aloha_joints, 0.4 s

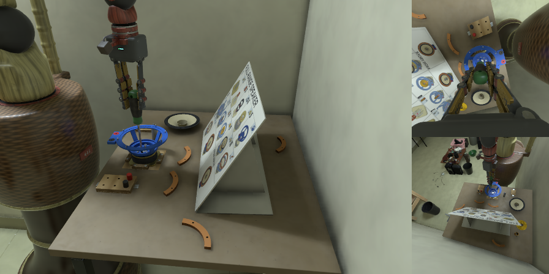R joints -1 -9 31 121 1 36 -84, 400 10 209, 0 1 -100, -100 9 0, 31. Torso joints 251. Camera 828 -681 539, -26 83 -49, 95 30 -1
[-0.019, -0.156, 0.541, 2.120, 0.013, 0.633, -1.472, 0.23, 0.251]

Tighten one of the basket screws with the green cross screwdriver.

[-0.013, -0.162, 0.543, 2.130, 0.019, 0.620, -0.535, 0.16, 0.251]
